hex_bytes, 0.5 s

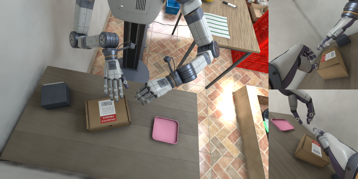R -23 646 320, 9 93 -35, 13 -36 -93, 30, tips 55 104 75, 26 143 97, 4 154 102, -17 142 102, -40 123 85. L 81 595 252, -55 79 -27, 70 62 35, 20, tips 15 -29 124, 21 -64 126, 4 -64 125, -13 -65 122, -27 -67 109. Base. Camera 1583, 8 90 43, 100 -9 0

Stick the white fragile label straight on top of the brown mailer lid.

done
